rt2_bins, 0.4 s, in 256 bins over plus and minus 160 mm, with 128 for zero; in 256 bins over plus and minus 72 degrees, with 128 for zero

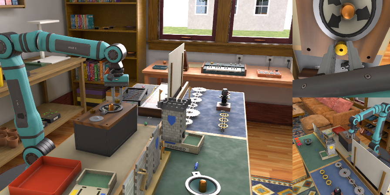R 501 -70 167, 0 0 -100, -100 -4 0, 23. Base. Camera 697 -1325 604, -4 95 -32, 100 5 0

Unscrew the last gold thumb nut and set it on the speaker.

0 128 128 128 128 128 201 226 128 128 128
